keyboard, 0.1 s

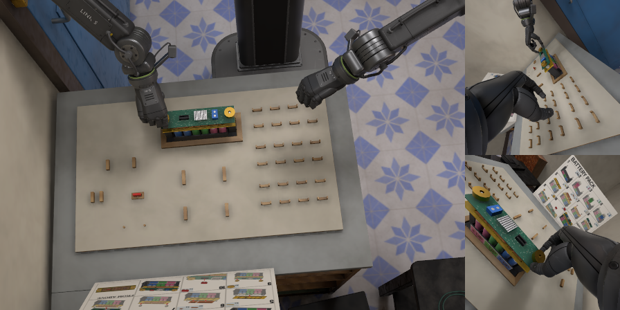R -233 1248 521, 0 100 -1, 26 -1 -97, 16, tips 15 20 105, 12 59 106, 5 38 59, -9 35 52, -18 34 48. L 111 1220 548, -12 98 -13, 96 15 23, 13, tips 12 -21 105, 13 -57 105, 6 -37 62, -8 -34 55, -18 -32 50. Base. Camera 1364, -5 95 32, 100 6 0

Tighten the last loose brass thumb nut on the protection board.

R> x1 thumb -6 3 0 index 6 -2 0 L> x1
